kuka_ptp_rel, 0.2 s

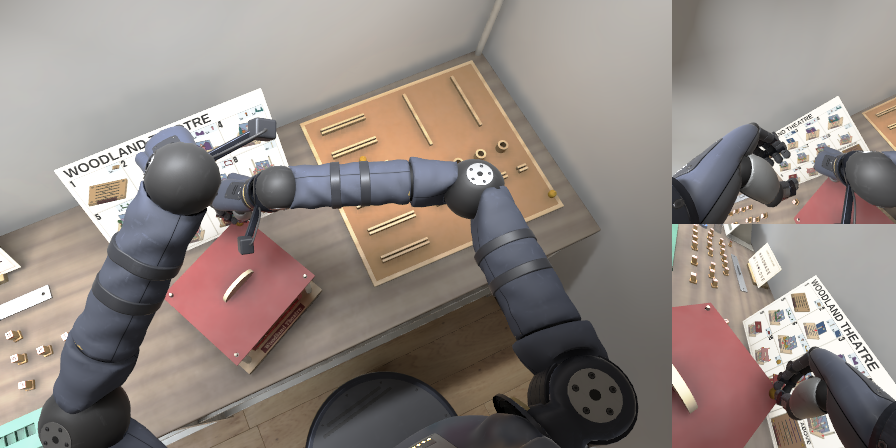R joints 81 21 -87 80 66 -55 28, 638 2 176, 0 0 -100, 81 59 0, 0, tips 15 42 123, 23 54 125, 6 53 124, -10 41 64, -21 39 58. L joints 98 13 -62 79 58 -103 55, 609 25 447, 0 0 -100, -100 0 0, 30, tips 15 -24 124, 21 -69 126, 4 -69 125, -12 -70 122, -27 -72 109. Torso joints 786. Base. Camera 249 27 1083, 28 -19 -94, -56 -83 0

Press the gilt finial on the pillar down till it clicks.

R: PTP_REL {A1 -0.31, A2 -0.24, A3 -0.05, A4 -0.57, A5 -0.05, A6 0.32, A7 -0.29}
R: GRIP(1.4)
R: SET_thumb({thumb_x -1.4, thumb_y -13.1, thumb_z 4.8})
R: SET_index({index_x 1.8, index_y 6.2, index_z 2.5})
R: SET_middle({middle_x 0.4, middle_y 7.0, middle_z 3.2})
R: SET_ring({ring_x 0.0, ring_y -0.1, ring_z 3.7})
R: SET_little({little_x -0.1, little_y 0.0, little_z 3.3})
L: PTP_REL {A1 -0.02, A2 -0.08, A3 -0.05, A4 -0.30, A5 -0.04, A6 0.15, A7 -0.17}
L: GRIP(29.2)
